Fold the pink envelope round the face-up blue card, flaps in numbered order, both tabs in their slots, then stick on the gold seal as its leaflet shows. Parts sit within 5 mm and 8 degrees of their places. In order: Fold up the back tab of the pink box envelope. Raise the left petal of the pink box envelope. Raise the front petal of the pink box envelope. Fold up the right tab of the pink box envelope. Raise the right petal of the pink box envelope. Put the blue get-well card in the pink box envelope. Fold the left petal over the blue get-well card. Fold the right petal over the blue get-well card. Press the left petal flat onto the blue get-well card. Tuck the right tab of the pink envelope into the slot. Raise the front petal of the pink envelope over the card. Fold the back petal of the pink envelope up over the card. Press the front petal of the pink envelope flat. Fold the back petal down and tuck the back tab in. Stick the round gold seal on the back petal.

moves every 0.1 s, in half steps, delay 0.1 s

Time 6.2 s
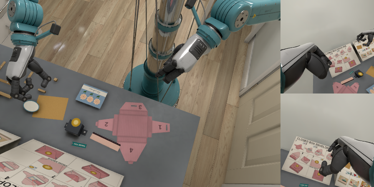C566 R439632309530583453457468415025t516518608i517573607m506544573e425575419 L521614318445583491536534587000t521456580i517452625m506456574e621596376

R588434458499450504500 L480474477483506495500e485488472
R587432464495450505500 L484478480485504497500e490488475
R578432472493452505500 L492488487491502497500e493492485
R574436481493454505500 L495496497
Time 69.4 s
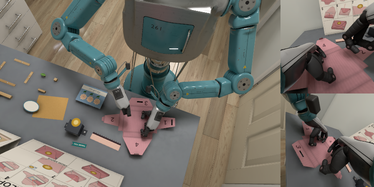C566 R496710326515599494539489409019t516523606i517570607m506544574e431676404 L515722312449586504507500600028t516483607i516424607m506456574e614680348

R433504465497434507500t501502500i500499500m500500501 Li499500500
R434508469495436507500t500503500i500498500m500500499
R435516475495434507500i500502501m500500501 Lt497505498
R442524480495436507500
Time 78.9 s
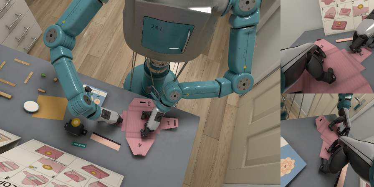C566 R479722316492600501598508481016t517525606i517569607m506544574e432663381 L515722311449586503507501600028t516483607i516424608m506456574e614680348

R504502499499500496500
R504502499499500494500
R506502499499500492500
R508502497498500488500
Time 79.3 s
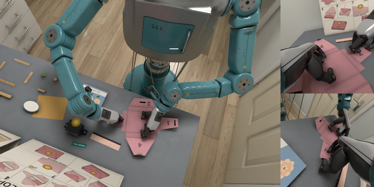C566 R480722316494600501598506481016t517525606i517569607m506544574e432663382 L515722311449586503508501600028t516483607i516424608m506456574e614680348

R508502497498500486500t499500500
R510504498498500486500
R510506498498500488500 Lt499503501
R508508497
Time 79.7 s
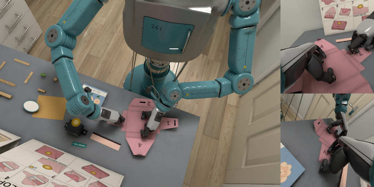C566 R483722316504600499598496481016t517525606i517569607m506544574e432665383 L515722311449586503508501600028t516483607i516424608m506456574e614680348

hold
Rt500500501
R500504498
R498498498
R494492499
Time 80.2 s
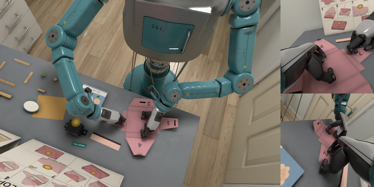C566 R484722316505600499598495481016t517525606i517569607m506544574e433666383 L515722312449586504508500600028t516483607i516424608m506456574e614680348

R490486500t501500500
R488482500500504500500t500497500i499503500
R489486498500518500500t499492501i499509500 L499524504t499504501
R492494499502536500500t498492500 L499522504
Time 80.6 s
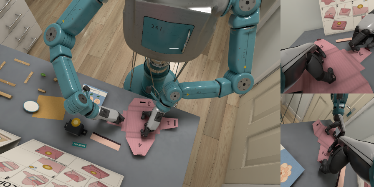C566 R482719316505600499598495479019t517523607i517571607m506544574e431665384 L515722312449586504508500600028t516483607i516424608m506456574e614680348

R490498502504558501500t499495500e468490538 L499520504
R490494502502572502500 L497516505i499499500
R492494503502578502500 Lt499505500
R492496503502580502500
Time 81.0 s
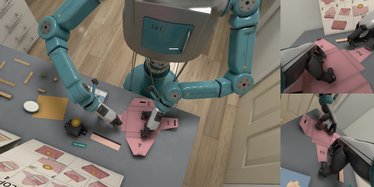C566 R480718317503600498579497439029t515517607i516578607m506544574e425663391 L515722312450586504508500600028t516483607i516423608m506456574e614680348

R494500503502582502500 Lt499504501
R496506501502580502500 Lt500499500i501503499m500500499
R498510500502578500500 Lt500496499i501506498m500500497
R498510498502574502500 L499516504t500494499i501507498
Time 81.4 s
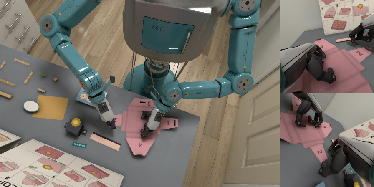C566 R479718317501600499534499406029t516517607i516578607m506544574e424666397 L515722312450586504508500600027t517482607i516425607m506456574e614680348

R498510498502562502500 Lt499501500i499498501m500500501
R500508498500546502500
R500506500500526502500
Lt498503501i499497501
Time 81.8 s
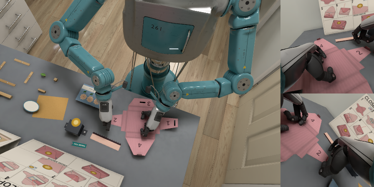C566 R479719317501600499494499400029t516517607i516578607m506544574e431674397 L515723312450586504508500600025t517481606i517426607m506456574e614680348

Li499497501
Li499497501
hold
Lt498503501i499497501
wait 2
R500514500
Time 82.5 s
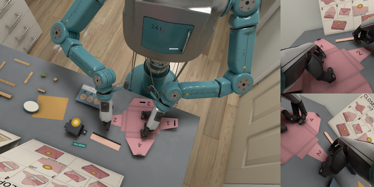C566 R479719317500600500493500400029t516517607i516578607m506544574e432675397 L515722312450586504508500600027t516482607i516424607m506456574e613680348

R498524500 Lt498503500
R498524500
R498516498 Lt498504500i500498501
R500508498
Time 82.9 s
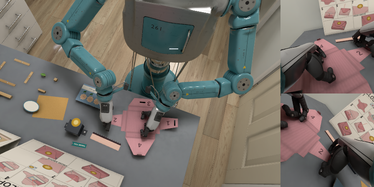C566 R479723318500600500493500400029t515517607i516578607m506544574e432676398 L515722312450586503508500600027t516482607i516423607m506456574e613680348

hold
Rt501507499i500495500
Rt502512499i501489500
Ri501488501 Li499499501
Rt501499500i500501500 Lt498504500
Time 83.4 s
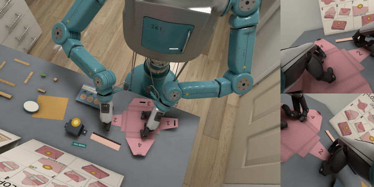C566 R479723317500600500493500400021t516522606i517573607m506544574e433676398 L515722312450586503507500600027t516482607i516423608m506456574e613680348

Rt501501499i500500499m500500498
Rt501503498i501498498m500500497
R500498500i500498499m500500497
R500484500t501506499i501495499m500500497
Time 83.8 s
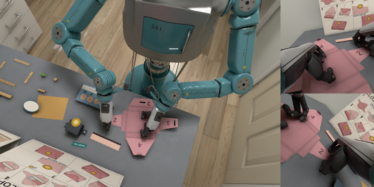C566 R479723317500600500493500400020t516522606i517572607m506544572e433676398 L515722312450586503507500600028t516482607i516423608m506456574e613680348

R504468499t500504499i500496499m500500497
R510458498t500503500i500497500m500500497
R518456497t500502500i500498500m500500497 Li500499501
R526460497m500500497
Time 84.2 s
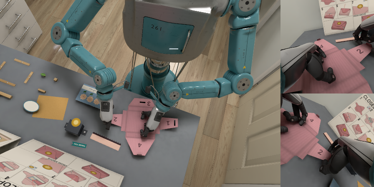C566 R480718318500600500493500400020t516523606i517572607m506544569e432675396 L515722312450586503507500600028t516482607i516423608m506456574e613680348

R530466497
R530476497t501502499m500501500
R522486496i501497499m500500501 Lt499504499i499500500
R512494498
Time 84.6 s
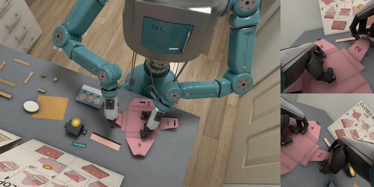C566 R486710317500600500493500400020t516523606i517571607m506544566e435675392 L515722312450586503507500600028t516482607i516424608m506456574e613680348

Rt500503499
Rm500500499
hold
hold
R496504499t500501500i500499500m500500501
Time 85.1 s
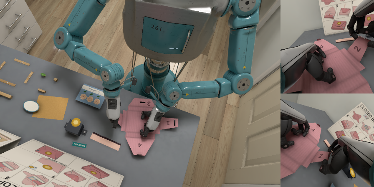C566 R487709317500600500493500400020t516523606i517571607m506544566e436675391 L515722312450586503508500600028t516483607i516424608m506456574e613680348

R492506499t500499500i500501500
R492504499t500498500i500502500
R492500499t500497500i500503500 Li500499500
R492496499t499493501i499506501m500500503
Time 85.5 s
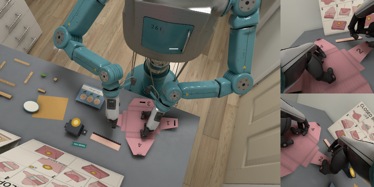C566 R486710317500600500493500400021t516522606i517572607m506544567e435675391 L515722312450586503508500600028t516483607i516424608m506456574e613680348

R494488501t500497500i499502500m500500505 L501512504
R496466501t499494504i498506504m500500505 L501494504
R496450503t499491511i499510512m500500504 L503474504500500500500
R486460513499504494500t499488515i499515517 L514454502499500504500t499501499e523482490
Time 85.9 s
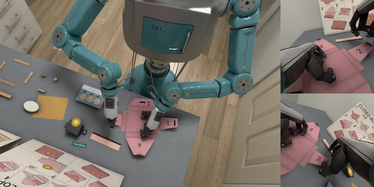C566 R485707317500600500493500400029t516517608i516577609m506544572e434674391 L515722312450587504508500600029t516484607i516423607m506456574e613680348

R470484526498508486500t500485513i500513512 L535448502499500508500t501499499i500501500
R448500542496512478500t501483507i501514504m500500501 L560444504502500512500t501498499
R436502552493516473500t503485501i501512499 L582442502503500516500
R431500557493518471500t500491499i500509498 L597446499501500516500
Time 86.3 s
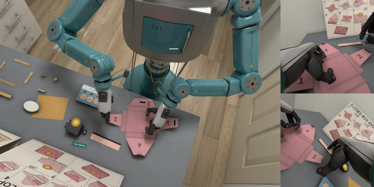C566 R479702322509600498487499401057t515498625i515597625m506544574e428671399 L522711312446584504507500600028t516483607i516424608m506456574e622676347

R431502559493516471500t499495499e437430613 L603456498501500518500e617448532
R431506559493516471500e442408608 L609470495501500518500e617438542
R433510559493518471500e452388596 L610482493501500518500e609432554
R437516556493518473500e462374572 L606500493503500516500
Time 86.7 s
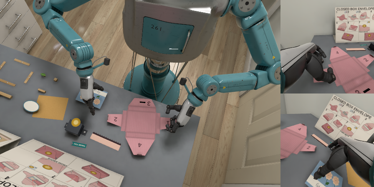C566 R465702334529595490475498403071t516489623i515606624m506544574e414657422 L543702312435576504507500600027t516482606i516424608m506456574e647666354

R442520551494516475500 L596516493503500516500
R456524540496512478500 L570534494502500512500
R473524529497508482500 L542540497500500510500
R487518517500504490500 L520528498
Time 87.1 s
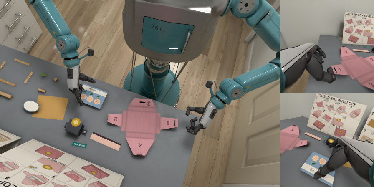C566 R454705344544588482464499407071t516488623i515606623m506544574e408632432 L562704311428569505507500600027t516482606i516424608m506456574e662655365

L506510499500500502500
L500502500
hold
hold
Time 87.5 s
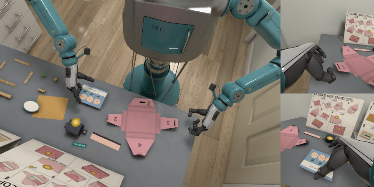C566 R453707346548586481462500407071t516488623i515606623m506544574e408629432 L565707311426567505507500600027t516482606i516424608m506456574e663655367

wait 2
R500500502
L500498502
hold
L500500500
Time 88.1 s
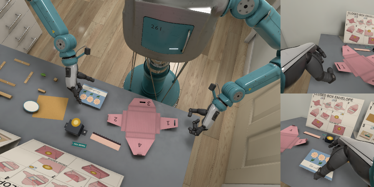C566 R453707346548586481462500407071t516488623i515606623m506544574e408628432 L564707311426567505507500600027t516482606i516424608m506456574e663655367

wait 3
Lt507497502i500495503m500500503
Lt531482503i500476507m499497521
Lt548461495i502454503m497462549
Lt544444480i507449492m497409536
